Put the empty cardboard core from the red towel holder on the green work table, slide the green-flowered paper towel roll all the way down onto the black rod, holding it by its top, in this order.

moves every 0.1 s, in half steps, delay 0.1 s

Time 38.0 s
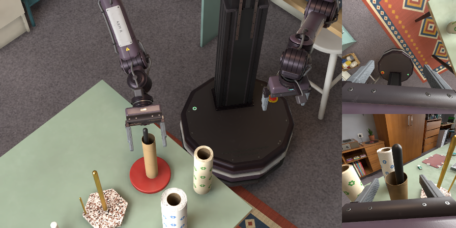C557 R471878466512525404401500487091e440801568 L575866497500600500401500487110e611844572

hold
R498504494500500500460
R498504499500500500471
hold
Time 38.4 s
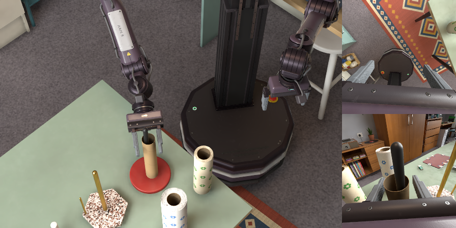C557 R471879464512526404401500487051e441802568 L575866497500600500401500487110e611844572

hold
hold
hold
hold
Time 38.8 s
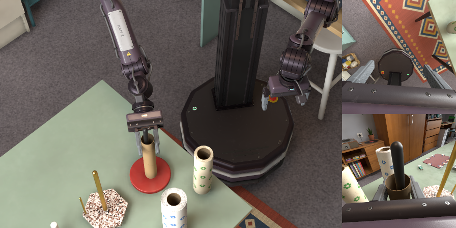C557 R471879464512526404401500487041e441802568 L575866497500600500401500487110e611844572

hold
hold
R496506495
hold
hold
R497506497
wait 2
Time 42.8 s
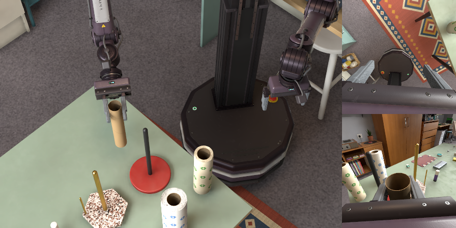C557 R447871487513526404401499486041e435783570 L575866497500600500401500487110e611844572

R498528499
hold
hold
hold
R497520497
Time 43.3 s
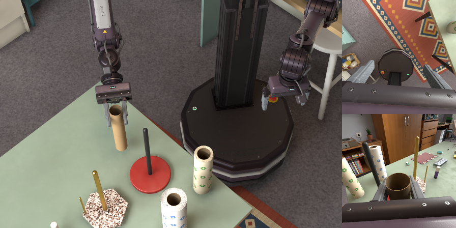C557 R447874488513526404401499486041e436786570 L575866497500600500401500487110e611844572

R497538497
R499538498
R499528498
R498522499
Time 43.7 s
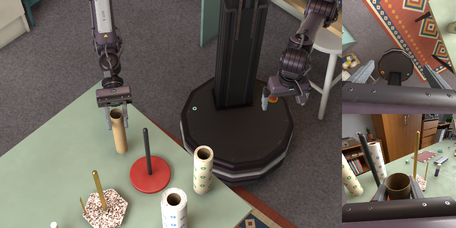C557 R447880487513526404401499486041e437792568 L575866497500600500401500487110e611844572

R498520499
hold
hold
R499508498502500499516
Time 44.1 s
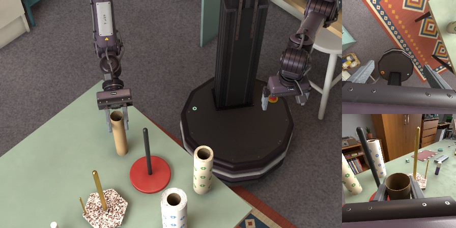C557 R447883487513526404401499487041e438794568 L575866497500600500401500487110e611844572

hold
hold
hold
R497504497
hold
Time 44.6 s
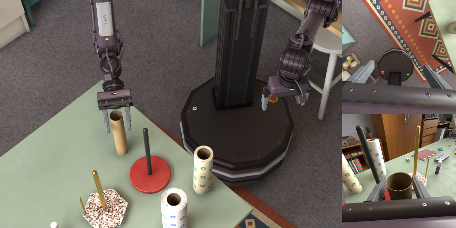C557 R447883487513527404401499486057e438794568 L575866497500600500401500487110e611844572

hold
hold
R496494516500500500540
R492484538500500500540
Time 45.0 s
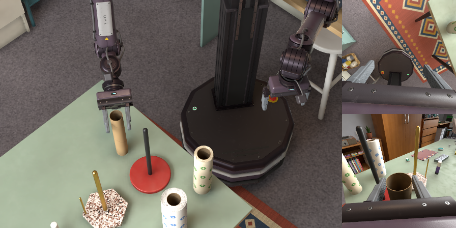C557 R446882489513527404401499486057e437793569 L575866497500600500401500487110e611844572

R490474559500500500540
R492464569500500500540
R507444556498500499540
R526428534498500499540
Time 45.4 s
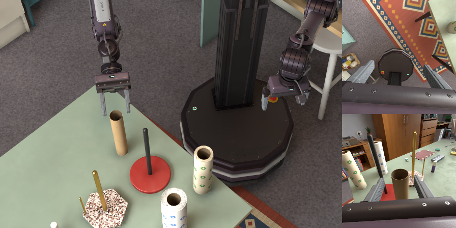C557 R446873503513526404401499487079e435783572 L575866497500600500401500487110e611844572

R549430499500500500529
R570444468
R582466452
R587486446
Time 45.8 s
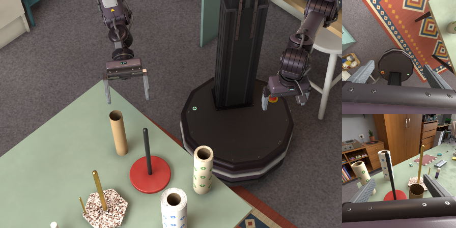C557 R461860499512526404401499487108e434772573 L576866497500600500401500487110e611844572

R588500444
R589510446
R591518447
R590524450501500498500
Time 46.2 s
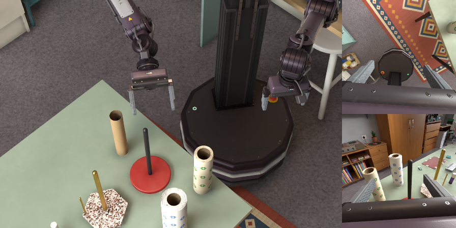C557 R481861487512526404401499487108e435782570 L575866497500600500401500487110e611844572

R590530450
R588534452
R584538458e534578466
R578538461
